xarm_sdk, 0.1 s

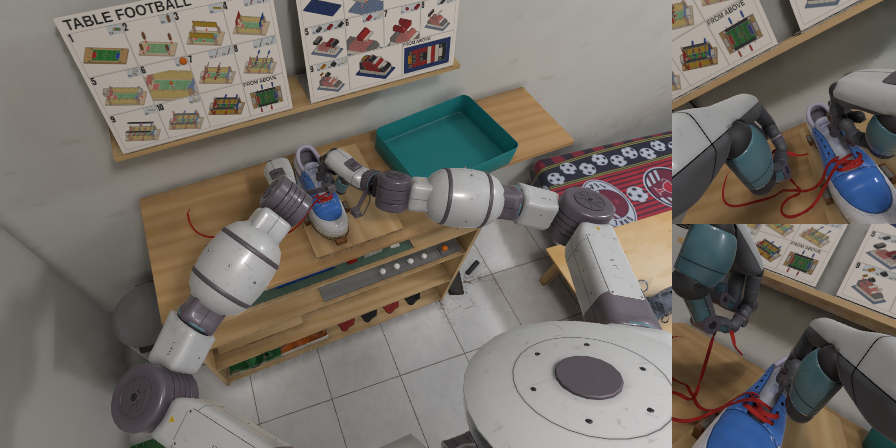R 891 29 904, 48 32 -82, 81 20 55, 0, tips 30 55 100, 26 60 154, 8 55 93. L 853 137 941, 24 -13 -96, -97 -8 -23, 0, tips 23 -50 133, 28 -64 136, 9 -56 79. Base. Camera 176 271 1826, 51 -20 -84, -37 -93 0
right.set_servo_cartesian([891.0, 29.5, 904.1, 145.9, -9.3, 110.2])
right.set_gripper_position(0)
right.move_thumb(30.1, 54.5, 99.9)
right.move_index(25.9, 59.5, 153.6)
right.move_middle(8.4, 54.7, 92.7)
left.set_servo_cartesian([853.3, 137.0, 941.2, -166.6, -8.3, -87.4])
left.set_gripper_position(0)
left.move_thumb(22.8, -49.8, 133.1)
left.move_index(27.9, -64.3, 135.7)
left.move_middle(8.6, -55.8, 78.6)
base.move(0.0, 0.0, 0.0)

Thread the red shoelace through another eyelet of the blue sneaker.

right.set_servo_cartesian([890.2, 30.6, 905.0, 145.8, -9.3, 110.3])
right.move_thumb(30.0, 54.8, 100.0)
right.move_index(25.9, 59.5, 154.2)
right.move_middle(8.3, 54.6, 92.5)
left.set_servo_cartesian([858.8, 121.7, 924.1, -165.5, -2.4, -86.5])
left.move_thumb(25.7, -60.2, 127.8)
left.move_index(30.5, -53.1, 128.6)
left.move_middle(8.6, -55.8, 78.5)
base.move(0.0, 0.1, 0.0)
